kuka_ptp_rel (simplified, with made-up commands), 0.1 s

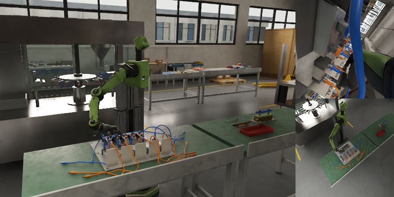R joints -24 59 56 59 -34, 398 -573 959, 94 -28 -17, 28 96 -6, 11, tips 17 29 106, 18 65 108, 7 43 74, -10 41 65. Torso joints 817. Base. Camera 1580 -1590 1629, -64 73 -24, 75 67 1

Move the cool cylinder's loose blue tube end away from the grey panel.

PTP_REL {A1 -1.47, A2 2.43, A3 -0.11, A4 3.60, A5 0.78}
